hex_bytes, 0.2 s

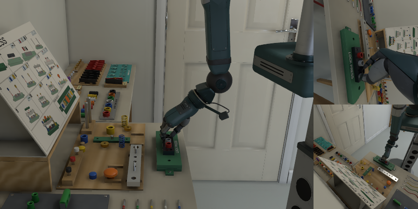R 52 512 1025, -25 88 41, -85 0 -53, 10, tips 15 31 124, 16 66 125, 7 45 63. Base. Camera 558, 1 37 93, 100 -3 0

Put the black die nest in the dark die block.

79D80474A800800800E5B800800800800800800800800800800800800
